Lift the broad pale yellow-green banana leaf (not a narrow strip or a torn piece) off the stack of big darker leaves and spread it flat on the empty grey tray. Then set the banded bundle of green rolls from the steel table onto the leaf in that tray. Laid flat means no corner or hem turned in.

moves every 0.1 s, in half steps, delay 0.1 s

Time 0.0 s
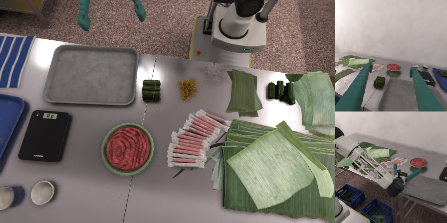C572 R453635375519528406402506483190e540534478

hold
R507500491502502499500
R519500478504508499500
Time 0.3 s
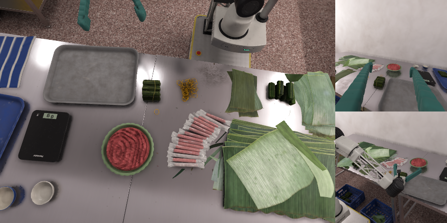C572 R453635375519528406402506483190e540534478

R535498458506512498500
R549500443507518497500
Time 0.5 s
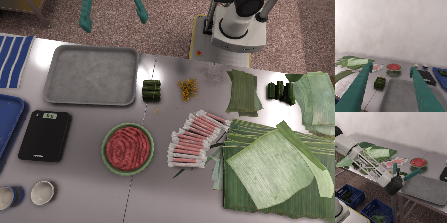C572 R455636373517529406401507485190e543532477

R560500427510520498500
R568500420510522498500
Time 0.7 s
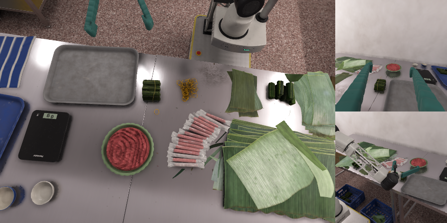C572 R461636365510531406401509493190e552528475

R569502418513520499500
R570500419513518499500
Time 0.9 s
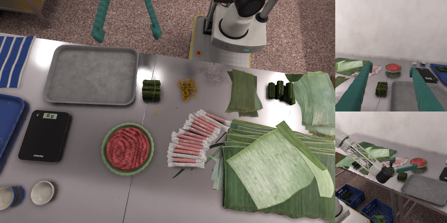C572 R468636356502534406401510501190e565524473

R570500419511518500500
R568500420509516501500
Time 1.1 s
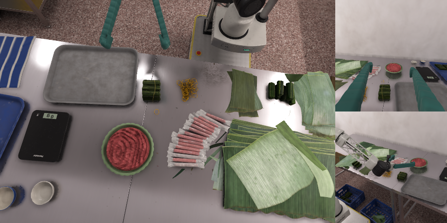C572 R476636347496538408401510508190e577520471

R565500423509514501500
R561500425508512499500
